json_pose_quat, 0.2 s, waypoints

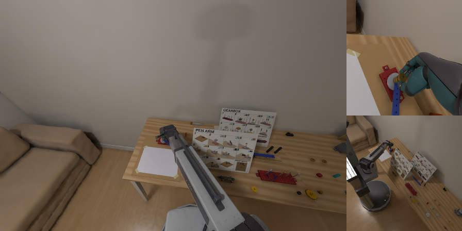R 605 361 73, -1 0 -100, 85 52 -1, 17, tips 14 31 121, 24 63 123, 6 63 122, -8 28 66, -17 30 57. Base. Camera 35 185 872, 72 11 -68, 16 -99 0
{"arm": {"position": [0.605, 0.361, 0.073], "rotation": [0.007, -0.487, -0.873, 0.001], "gripper": 0.017, "thumb": [0.014, 0.031, 0.121], "index": [0.024, 0.063, 0.123], "middle": [0.006, 0.063, 0.122], "ring": [-0.008, 0.028, 0.066], "little": [-0.017, 0.030, 0.057]}, "base": [0.000, 0.000, 0.000]}

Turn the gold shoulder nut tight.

{"arm": {"position": [0.605, 0.362, 0.074], "rotation": [0.001, -0.672, -0.741, 0.001], "gripper": 0.003, "thumb": [0.018, 0.048, 0.115], "index": [0.022, 0.054, 0.120], "middle": [0.006, 0.055, 0.119], "ring": [-0.008, 0.028, 0.064], "little": [-0.016, 0.031, 0.057]}}
